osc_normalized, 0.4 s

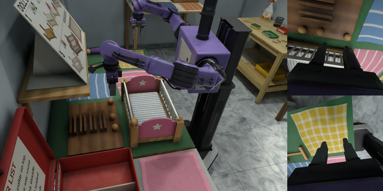R 350 -370 162, 0 0 -100, -100 -9 0, 43. L 527 194 142, 0 1 -100, 9 -100 -1, 46. Base. Camera 511 1031 793, -13 -76 -63, -99 12 5

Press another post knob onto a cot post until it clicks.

[0.000, 0.000, 0.000, 0.000, 0.000, 0.000, 0.08, 0.055, -0.210, -0.255, 0.000, 0.000, 0.000, 0.01, 0.000, 0.000, 0.000]
